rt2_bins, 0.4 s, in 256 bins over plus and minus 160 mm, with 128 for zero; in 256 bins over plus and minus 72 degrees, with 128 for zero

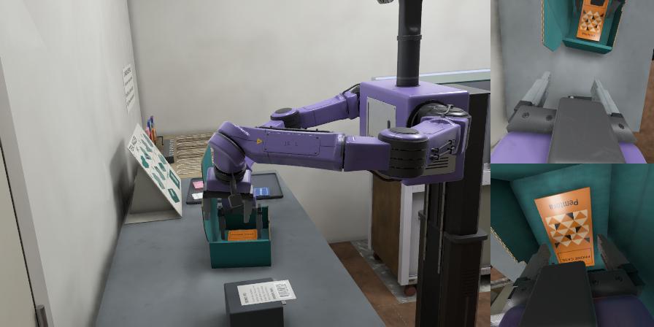R 560 29 43, -1 -1 -100, 99 -17 0, 94. L 617 260 203, 6 -42 -90, -98 14 -13, 80. Base. Camera 703 1281 624, -13 -95 -28, -99 15 -6

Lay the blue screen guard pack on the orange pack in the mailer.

0 115 67 171 128 128 106 0 128 128 128 128 128 128 37 128 128 128
